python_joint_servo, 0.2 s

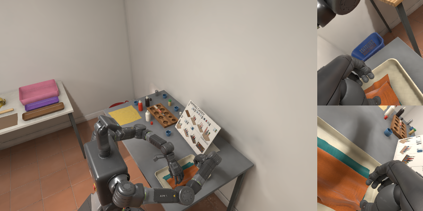R joints 70 20 -46 52 86 -87 -68, 594 -130 82, 0 1 -100, -1 100 1, 32, tips 15 24 124, 21 71 125, 4 73 125, -13 71 122, -28 73 109. L joints 71 12 -76 97 76 -61 -11, 388 -131 83, 0 -5 -100, -1 100 -5, 37, tips 15 -21 124, 21 -73 125, 4 -74 125, -13 -72 122, -28 -74 110. Torso joints 267. Base. Camera -76 -811 1281, 38 72 -58, 87 -49 -2
right.servo_j([1.218, 0.350, -0.804, 0.915, 1.493, -1.525, -1.189])
right.gripper.move(0.032)
right.move_thumb(0.015, 0.024, 0.124)
right.move_index(0.021, 0.071, 0.125)
right.move_middle(0.004, 0.073, 0.125)
right.move_ring(-0.013, 0.071, 0.122)
right.move_little(-0.028, 0.073, 0.109)
left.servo_j([1.238, 0.218, -1.330, 1.692, 1.324, -1.071, -0.190])
left.gripper.move(0.037)
left.move_thumb(0.015, -0.021, 0.124)
left.move_index(0.021, -0.073, 0.125)
left.move_middle(0.004, -0.074, 0.125)
left.move_ring(-0.013, -0.072, 0.122)
left.move_little(-0.028, -0.074, 0.110)
torso.move(0.267)
base.move(0.000, 0.000, 0.000)

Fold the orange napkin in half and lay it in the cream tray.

right.servo_j([1.194, 0.352, -0.807, 0.889, 1.482, -1.508, -1.230])
right.gripper.move(0.029)
right.move_thumb(0.015, 0.028, 0.124)
right.move_index(0.021, 0.068, 0.125)
right.move_middle(0.004, 0.071, 0.125)
right.move_ring(-0.013, 0.068, 0.122)
right.move_little(-0.028, 0.070, 0.109)
left.servo_j([1.196, 0.204, -1.349, 1.665, 1.287, -1.024, -0.213])
left.gripper.move(0.030)
left.move_thumb(0.015, -0.024, 0.124)
left.move_index(0.021, -0.070, 0.125)
left.move_middle(0.004, -0.070, 0.125)
left.move_ring(-0.013, -0.070, 0.122)
left.move_little(-0.028, -0.073, 0.110)
